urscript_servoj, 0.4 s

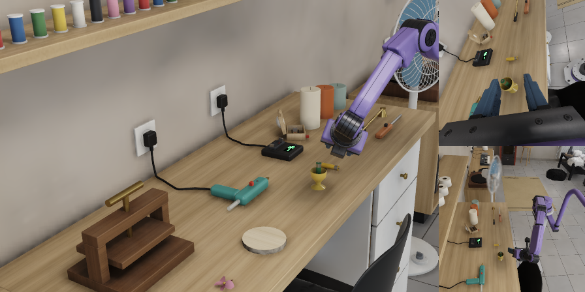R joints -42 -32 64 66 -35 95 -12, 326 409 149, 39 -72 -57, -92 -26 -29, 42. Camera -200 1686 732, 53 -76 -39, -83 -55 -4
servoj([-0.7274, -0.5529, 1.1185, 1.1437, -0.6183, 1.6561, -0.2077])
rq_move(141)

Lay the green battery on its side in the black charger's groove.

servoj([-0.7472, -0.5798, 1.1833, 1.1659, -0.7530, 1.6208, -0.3812])
